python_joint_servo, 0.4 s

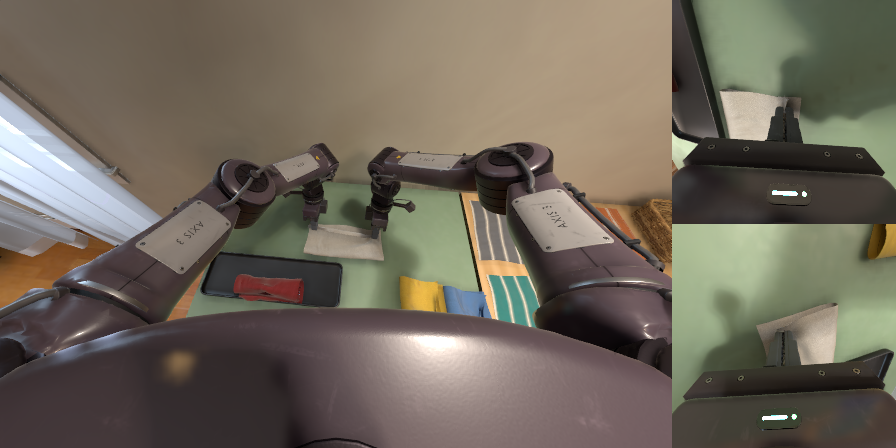R joints 76 14 -119 56 -66 20 54, 481 -137 801, -29 4 -96, -95 13 29, 2. L joints 72 -10 -131 24 -70 34 33, 517 77 800, -28 3 -96, 95 -14 -28, 2. Torso joints 814. Base. Head 0 60. Camera 124 -1 1508, 49 0 -87, 0 -100 0
right.servo_j([1.333, 0.236, -2.085, 0.976, -1.146, 0.343, 0.935])
right.gripper.move(0.002)
left.servo_j([1.249, -0.173, -2.279, 0.424, -1.218, 0.588, 0.578])
left.gripper.move(0.002)
torso.move(0.814)
base.move(0.000, 0.000, 0.000)
head.move(0.001, 1.051)

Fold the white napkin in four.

right.servo_j([1.347, 0.295, -2.064, 1.095, -1.095, 0.219, 0.994])
right.gripper.move(0.023)
left.servo_j([1.278, -0.020, -2.065, 0.665, -1.194, 0.305, 0.625])
left.gripper.move(0.023)
head.move(0.001, 1.049)
